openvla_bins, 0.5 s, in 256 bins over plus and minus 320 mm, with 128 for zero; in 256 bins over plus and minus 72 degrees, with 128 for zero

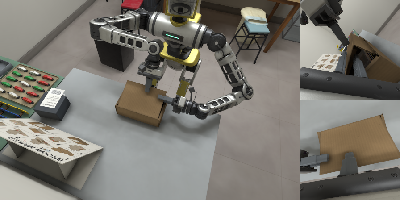R -12 -52 872, -17 84 52, -94 -30 18, 0. L 51 -11 876, -94 -31 18, 9 27 96, 19. Base. Camera 1630, 2 -56 -83

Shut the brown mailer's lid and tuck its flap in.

128 128 130 128 128 128 0 153 135 121 130 133 122 43 128 128 128
